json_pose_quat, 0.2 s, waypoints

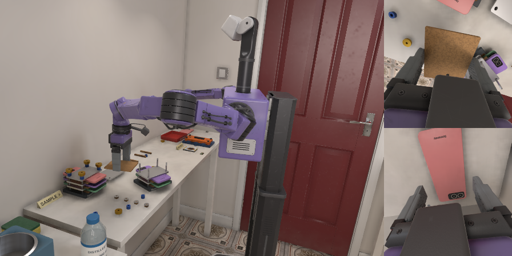R 377 -716 57, 0 0 -100, 97 -24 0, 89. L 490 245 137, 0 0 -100, -1 -100 0, 86. Base. Camera 123 1192 566, 11 -96 -27, -99 -13 6
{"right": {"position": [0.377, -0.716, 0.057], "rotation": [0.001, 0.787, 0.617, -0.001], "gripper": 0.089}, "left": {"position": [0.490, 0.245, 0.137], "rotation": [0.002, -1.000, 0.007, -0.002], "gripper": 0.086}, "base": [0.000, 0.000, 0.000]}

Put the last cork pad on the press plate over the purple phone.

{"right": {"position": [0.377, -0.716, 0.056]}, "left": {"position": [0.446, 0.183, 0.139], "rotation": [0.001, -0.979, 0.206, -0.002], "gripper": 0.081}}
